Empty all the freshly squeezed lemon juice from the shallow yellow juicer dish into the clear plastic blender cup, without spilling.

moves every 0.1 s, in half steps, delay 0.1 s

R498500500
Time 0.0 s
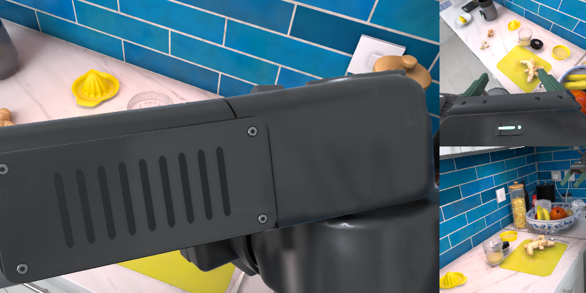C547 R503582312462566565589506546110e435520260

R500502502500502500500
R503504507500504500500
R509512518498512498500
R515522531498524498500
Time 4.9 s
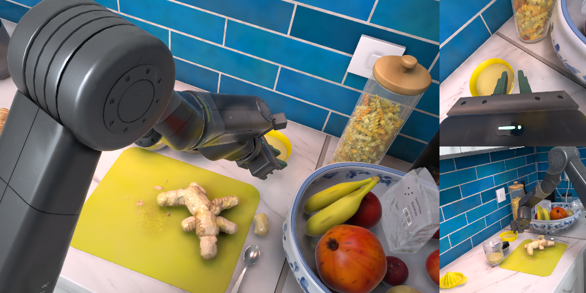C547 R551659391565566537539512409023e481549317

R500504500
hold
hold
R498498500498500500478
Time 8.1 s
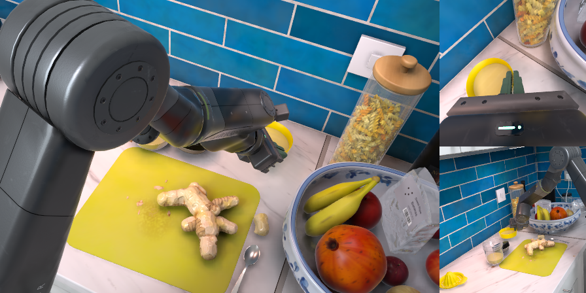C547 R550650391565567536539511409004e477543311

R454438496500494500500
R444444497500492500500
R436452497500490500500
R430460496500490500500
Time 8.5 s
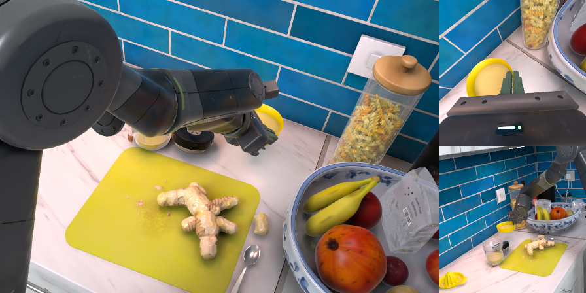C547 R539637391563567540544512411004e467535304

R426470496502490500500
R421478497502490500500
R422484495500492500500
R422488495500494500500
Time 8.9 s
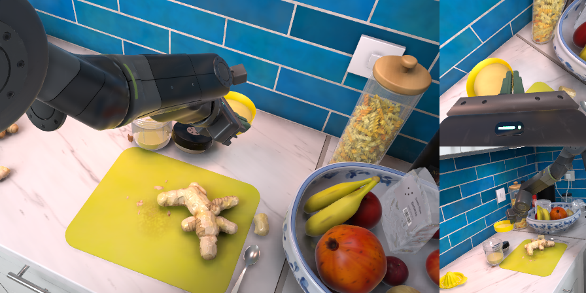C547 R522631390560566545550512414004e458530298

R424492495500494500500
R426494496
R434498495500498502500
R442500494
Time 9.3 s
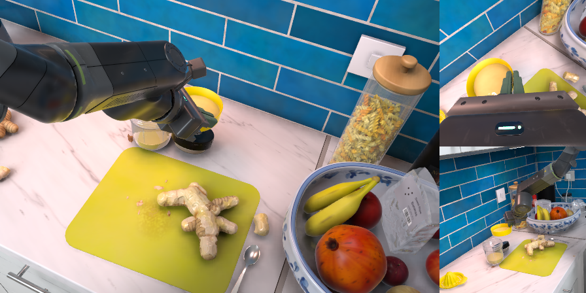C547 R506630390559566546553512416004e451527295

R454502494500498500500
R462500496
R474500498
R482498497
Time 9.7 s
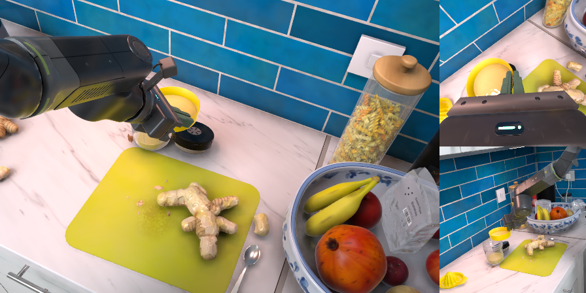C547 R496630389558567547554511417004e447527294

R490498496
hold
R498500500
hold
